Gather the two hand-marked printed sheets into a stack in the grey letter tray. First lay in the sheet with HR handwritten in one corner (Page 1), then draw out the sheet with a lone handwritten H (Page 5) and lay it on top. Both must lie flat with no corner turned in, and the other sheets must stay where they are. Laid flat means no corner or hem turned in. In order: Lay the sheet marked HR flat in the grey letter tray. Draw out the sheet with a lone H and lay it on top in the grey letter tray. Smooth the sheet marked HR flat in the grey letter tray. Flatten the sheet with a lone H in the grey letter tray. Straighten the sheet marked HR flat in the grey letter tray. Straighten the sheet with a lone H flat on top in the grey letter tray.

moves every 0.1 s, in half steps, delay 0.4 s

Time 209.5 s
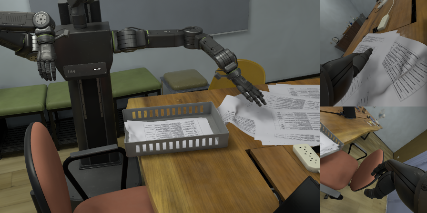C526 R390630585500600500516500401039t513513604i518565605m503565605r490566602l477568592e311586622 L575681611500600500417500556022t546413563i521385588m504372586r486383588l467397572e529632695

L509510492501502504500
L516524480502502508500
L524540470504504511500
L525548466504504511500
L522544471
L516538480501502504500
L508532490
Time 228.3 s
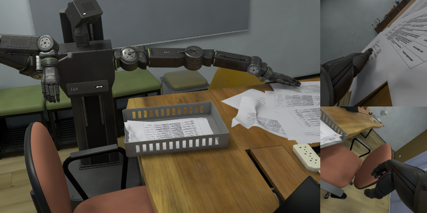C526 R390653585500600500516500401039t513513604i518565605m503565605r490566602l477568592e311608622 L638701677531595499405531503020t546413563i521385588m503375589r486383588l467397572e529657692

hold
hold
hold
hold
hold
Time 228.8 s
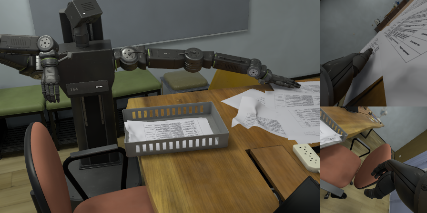C526 R390653585500600500516500401039t513513604i518565605m503565605r490566602l477568592e311608622 L638703677532595499405532503021t546413563i521384587m503375589r486382587l467397572e529659690

L493502497
L489502496501502504500
L484502491500506502500
L479502488498508502500
L474502485498510502500
L472502484499510504500
L471502482501512504500
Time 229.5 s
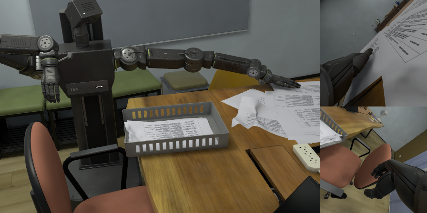C526 R390653585500600500516500401039t513513604i518565605m503565605r490566602l477568592e311608622 L638703677532595499405532503021t546413563i521383586m503374589r486382586l467397572e529659691

L471502482501512504500
L474502485500510502500
L479502488498508502500
L484502491
hold
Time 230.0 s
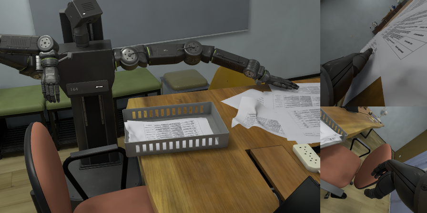C526 R390653585500600500516500401039t513513604i518565605m503565605r490566602l477568592e311608622 L635703674532595497406532507022t546413563i521383586m503374589r486382586l467397572e529652698

L491494498
L494484499
L496468501
L496450501
L496428501
